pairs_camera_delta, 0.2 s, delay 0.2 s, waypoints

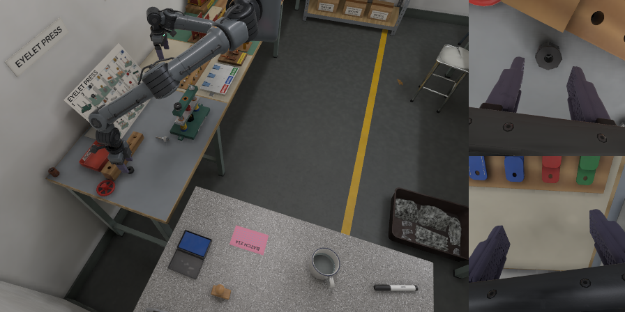R -388 -571 1595, 4 56 83, -12 82 -55, 94. L -472 38 1269, 3 56 83, 9 -83 55, 51. Base. Camera 1919, -4 -56 -83

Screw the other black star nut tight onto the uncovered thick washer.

R: position x=+0 y=-1 z=-1 | L: position x=+0 y=+2 z=+3 rotation rx=+0.0 ry=+0.3 rz=+0.7 | base forward=+0 left=+0 turn_left=+0.0
